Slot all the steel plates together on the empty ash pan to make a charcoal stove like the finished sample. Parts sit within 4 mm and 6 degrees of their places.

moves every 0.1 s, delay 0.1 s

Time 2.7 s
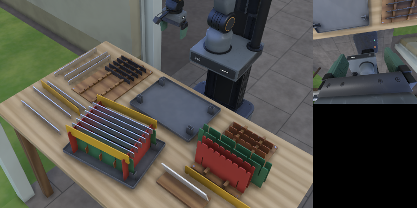C546 R521716577500600500421500562094e581661636

hold
B502500503
B506500513
B511500526
B517501540
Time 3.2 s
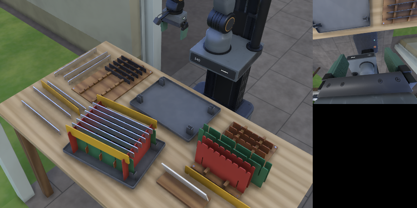C546 R521716574500600499420500560094e581661635

R501500499 B523501551
B527501559
B530502566
B533502574
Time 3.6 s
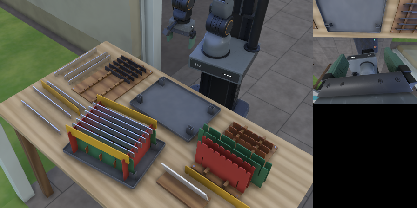C546 R529716555500600499412500547094e578661625

B535503577
R500500499 B536503577
B535503575
B533502571
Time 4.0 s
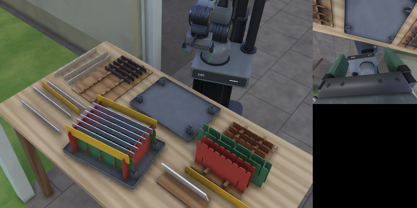C546 R546716529500600500403500525094e577661609

B531502567
B528502561
B524502552
B518501539
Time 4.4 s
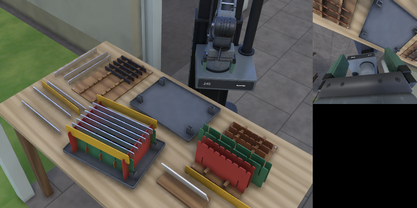C546 R564716511500600500400500506094e579661595

R499500501 B513501527
B507501515
R499500501
hold
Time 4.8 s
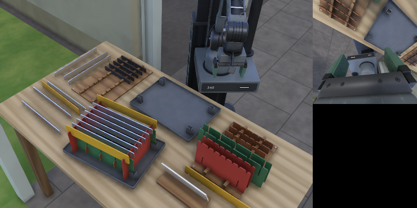C546 R571716505500600500400500498094e581661589

hold
R500500499
hold
hold
R500503494500497500460
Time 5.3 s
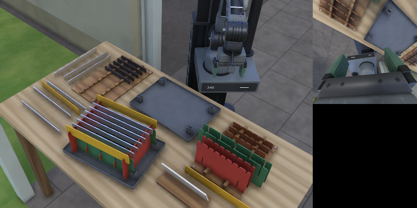C546 R571716505500600500400500499094e581661589

R501507487500493500460
R501513477500489500460
R502517471500486500500
R502519466500484500500
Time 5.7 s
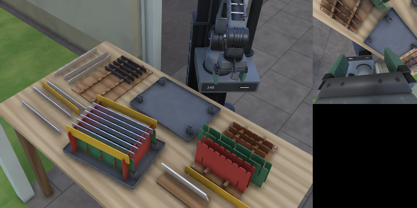C546 R571720498500600500401500486089e581662583

R502520464500483500460
R501520464500482500461
R501520464499482500500
R502520464499482500500
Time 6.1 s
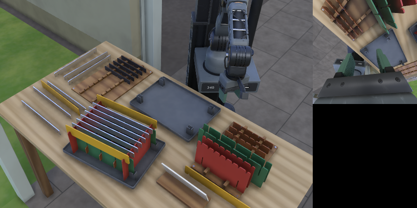C546 R572728483500600501408500461053e580666568

R502520464500482500500
R502520463500482500500
R501520464499483500500
R501518468499484500500
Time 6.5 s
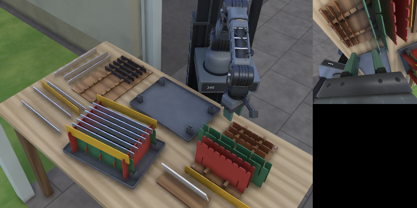C546 R573737467500600501421500438036e579675552

R501515473500487500500
R501511480500490500500
R501507487499494500500
R501503494499497500500
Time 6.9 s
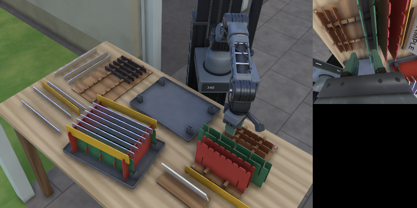C546 R573743457500600501434500425036e579685541

hold
hold
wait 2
R503505496500500500482
R507511492
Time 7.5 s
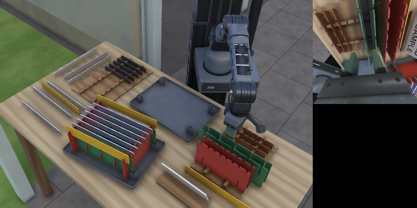C546 R573743456500600500435500424036e579686539

R510518489
R510522489
R506522493
R502519497
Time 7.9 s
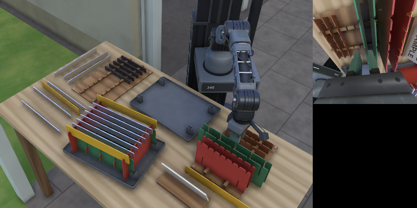C546 R577750452500600500435500424018e580691535

R500517500
R500517501500499500500
R500516501
R500514500
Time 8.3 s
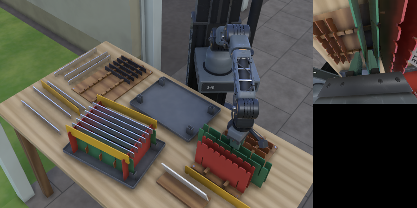C546 R577758451500600500435500424018e580693534

R500508500
R500503500
hold
R500500500500500500482
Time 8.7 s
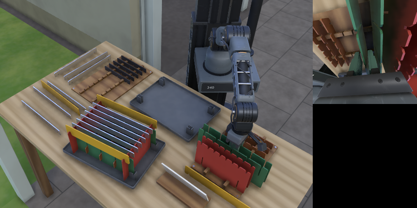C546 R577762451500600500435500424018e580694533

hold
hold
hold
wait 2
R500499500
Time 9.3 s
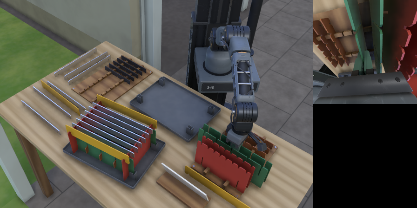C546 R577762451500600500435500424003e580694533

R501493501
R501485501
R501478500
R501476500
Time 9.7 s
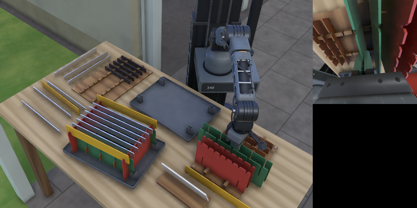C546 R577759451499600500435500424003e581693533

R501481500
hold
R499496500
hold
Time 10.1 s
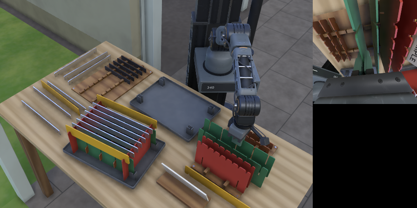C546 R578754451500600500436500424003e581692534

hold
hold
R497490503
R492483507
R481480516
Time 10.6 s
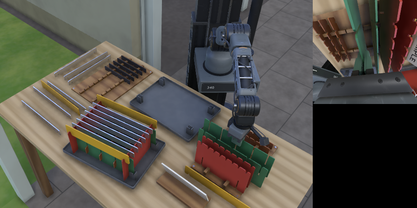C546 R577753451500600500436500424003e580691535

R471484525
R464489531
R462494534
R461497534
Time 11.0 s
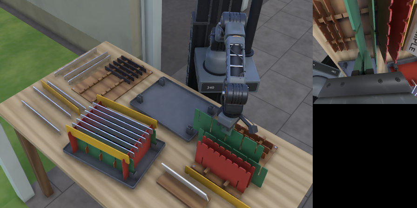C546 R566747460500600500436500424003e576683543

R461497534
R461497534
R461497534
R461497534
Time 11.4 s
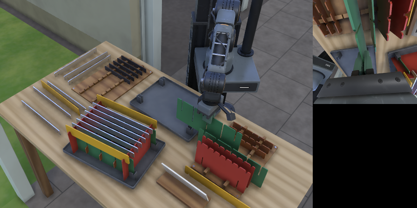C546 R549747475500600500436500423003e571675553

R461497534
R461497534
R461497534
R461497533
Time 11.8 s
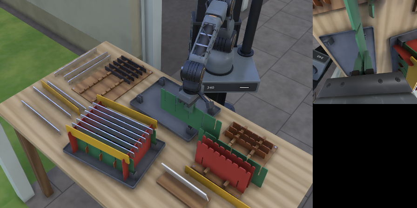C546 R533747490500600500436500424003e566671562

R462497533
R465497530
R471497525500501500500
R479497517
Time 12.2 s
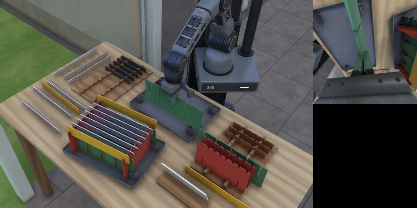C546 R517747504500600500436500424003e562669568

R487498511
R494498505
hold
R500497500
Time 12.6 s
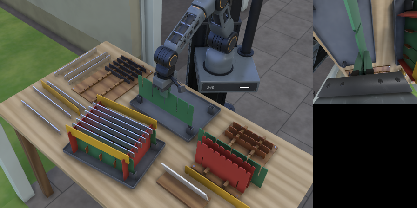C546 R510747509500600500435500424003e560669570

hold
hold
R500499502
R500500503
R501502504
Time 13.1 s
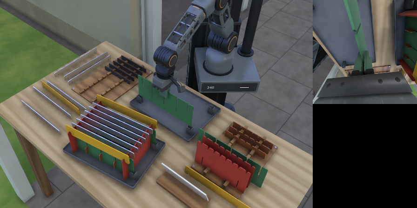C546 R510748510500600500435500424003e560669570

R501503503
R500505502
R500506501
R501508501
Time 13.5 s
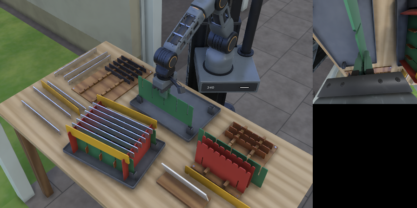C546 R510751510500600500435500424003e560669570

R501509500
R500513501
R500516501
R501514501
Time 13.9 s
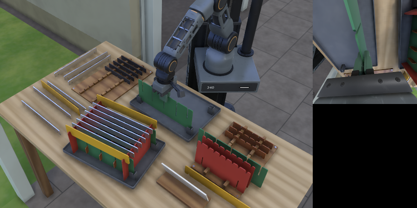C546 R510757510500600500435500424003e559670569

R501511500500499500512
R501505500
hold
hold
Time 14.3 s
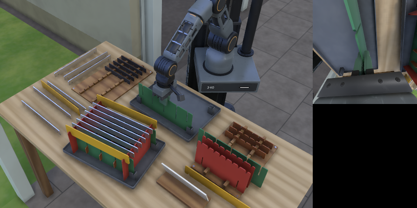C546 R510761510500600499435499424005e558671567

hold
hold
hold
hold
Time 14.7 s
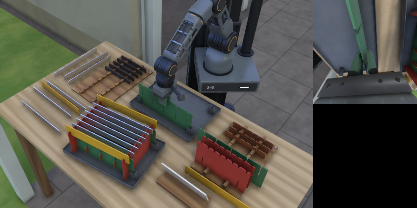C546 R510761510500600500435499424015e558671567

hold
hold
R500490500
R500481500
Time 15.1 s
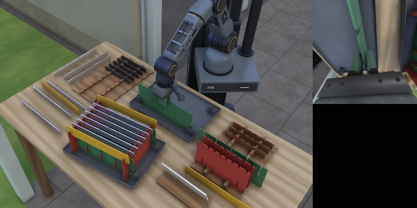C546 R510760511500600500435500424015e558671567

R502476498
R506477493500501500521
R516484482
R526491471
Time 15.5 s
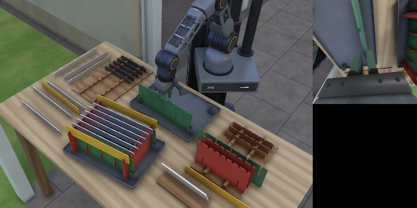C546 R512751508500600500435499424015e560669570

R534495464
R536495460500499500500
R537496460
R538496459
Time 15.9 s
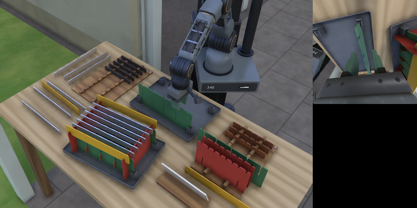C546 R526748493499600500435500424036e564670564

R538496459
R537496459
R537496459
R538495459
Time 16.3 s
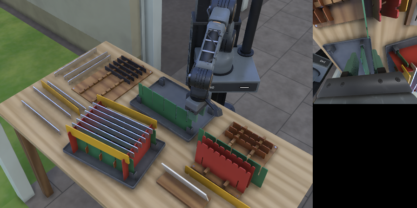C546 R543746475500600500435500424036e568675554

R538495459
R537496460
R534497464
R530497468
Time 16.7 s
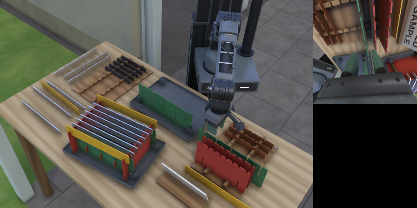C546 R559744458500600500435500424036e572684542

R522498476
R513499485
R506499493
hold
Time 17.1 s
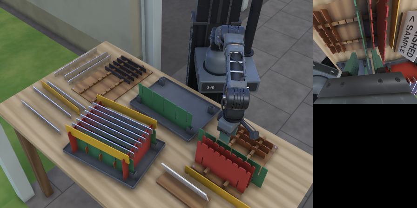C546 R567743449500600500435500424036e576694533

hold
hold
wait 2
R504505496500500500482
R509510493
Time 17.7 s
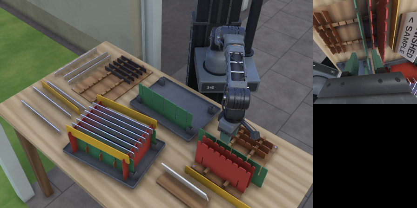C546 R567743449500600500435500424036e576694533

R512518491
R511522492
R507522495
R503519498
